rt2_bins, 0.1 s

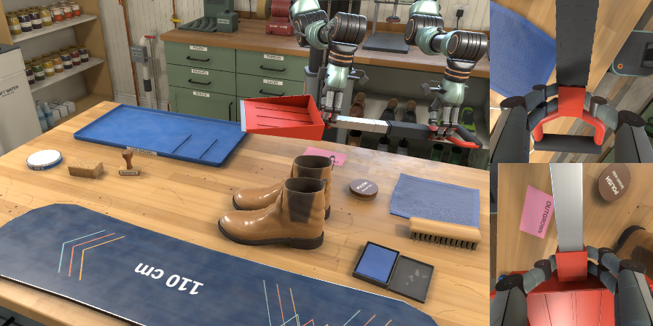R 615 -169 1078, 3 -15 -99, 100 1 2, 31, tips 0 -24 144, 12 24 146, -12 24 147. L 614 145 1031, 2 -11 -99, -100 -2 -2, 26, tips 0 22 144, 12 -21 146, -12 -21 146. Base. Camera 1643 -409 1550, -86 2 -51, 2 100 0

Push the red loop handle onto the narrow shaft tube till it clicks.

0 128 129 128 128 128 128 222 128 128 128 128 130 130 128 126 126 128 128 128 128 128 128 232 128 126 126 128 127 129 128 128 128 128 128 128
